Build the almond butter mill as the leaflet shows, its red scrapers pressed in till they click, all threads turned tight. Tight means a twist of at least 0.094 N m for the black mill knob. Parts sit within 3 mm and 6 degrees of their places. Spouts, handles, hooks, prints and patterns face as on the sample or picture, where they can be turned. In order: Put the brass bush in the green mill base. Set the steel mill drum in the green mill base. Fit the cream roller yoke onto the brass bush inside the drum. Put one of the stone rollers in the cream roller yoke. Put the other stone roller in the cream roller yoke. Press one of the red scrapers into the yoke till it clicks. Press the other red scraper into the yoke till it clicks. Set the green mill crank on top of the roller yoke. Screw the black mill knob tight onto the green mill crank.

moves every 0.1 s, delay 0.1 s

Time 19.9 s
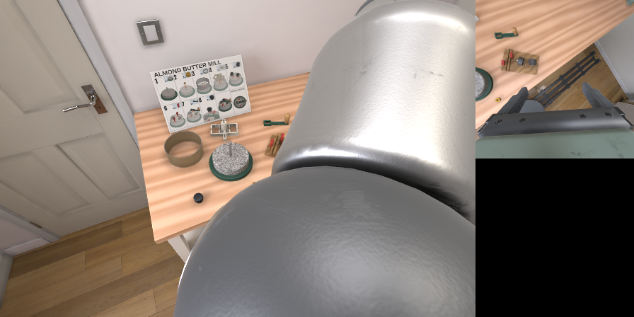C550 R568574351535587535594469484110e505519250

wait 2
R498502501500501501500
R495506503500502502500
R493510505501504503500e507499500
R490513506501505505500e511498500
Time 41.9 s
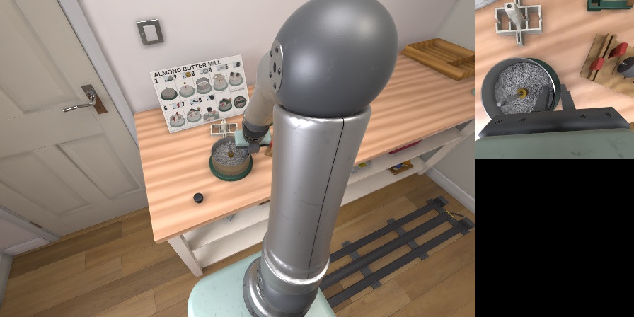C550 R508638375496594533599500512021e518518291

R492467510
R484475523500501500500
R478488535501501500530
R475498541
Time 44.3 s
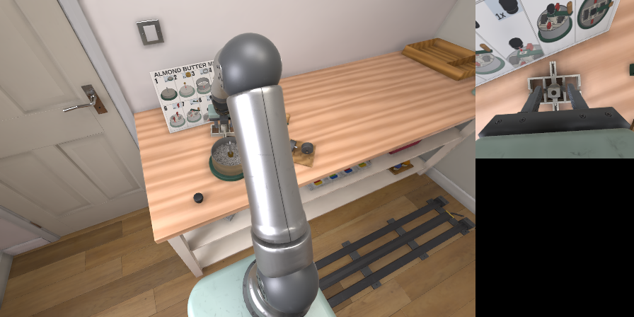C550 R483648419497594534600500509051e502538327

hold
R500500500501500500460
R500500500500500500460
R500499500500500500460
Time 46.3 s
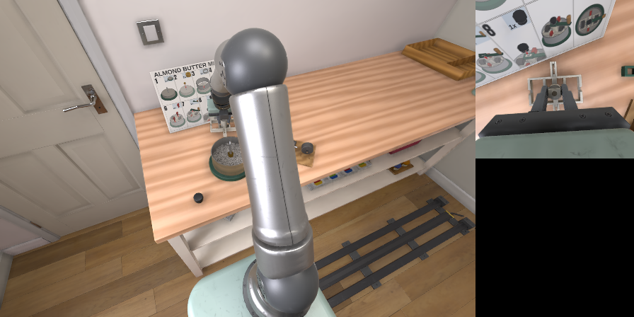C550 R483638418496594535599500512027e504534323

R504456474500491500500
R506464464500491500500
R507472456500491500500
R509481452499492500500
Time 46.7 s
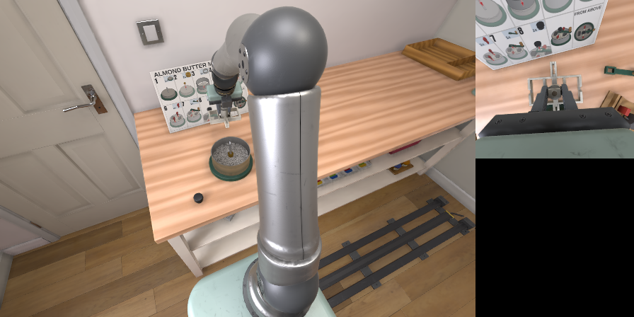C550 R485619407492593534597500525027e511524308

R509488449499493500500
R509494449499493500500
R508498452499492500500
R506505464500493500500
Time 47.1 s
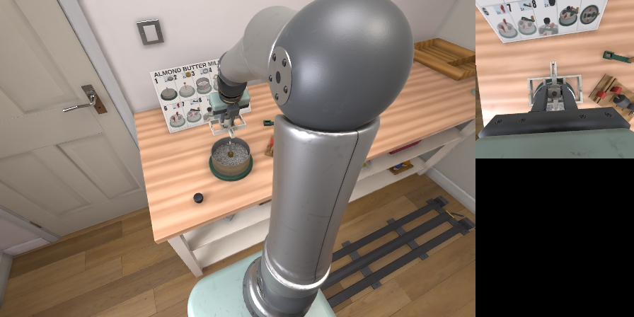C550 R489612382487594533593500537027e518517283

R504509478500495500500
R502507490
hold
hold
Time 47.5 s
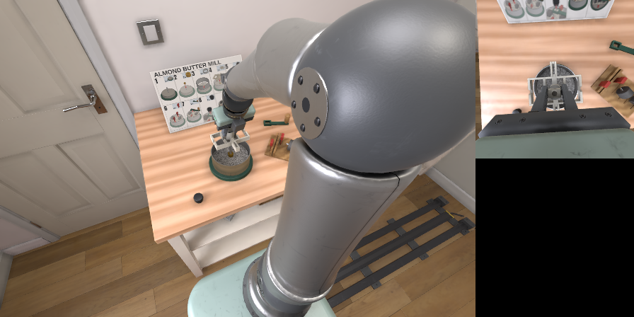C550 R491615374485594532590500543027e519516278

hold
hold
R500503500
R500507500
R500509501
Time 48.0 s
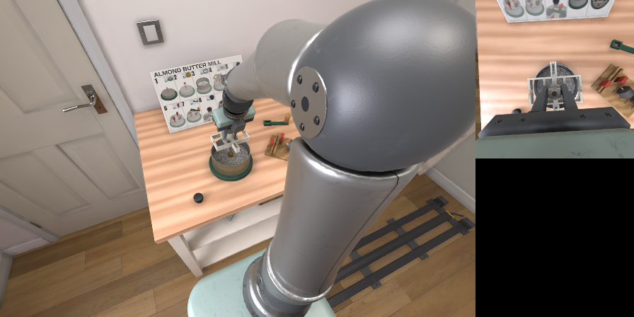C550 R491617374485594532590500543027e519516279

R500509500
R500509500
R500509500
hold
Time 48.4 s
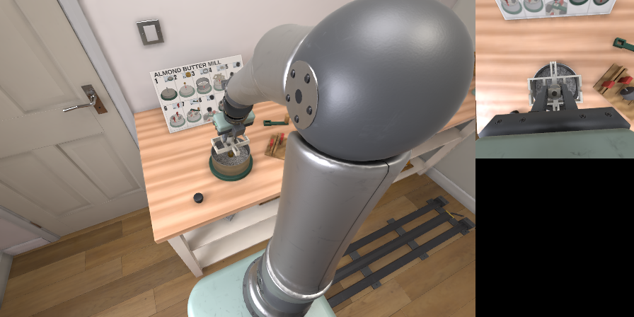C550 R491620374485594532590500543027e518517281

hold
hold
R500500500
R500501500
R500508500
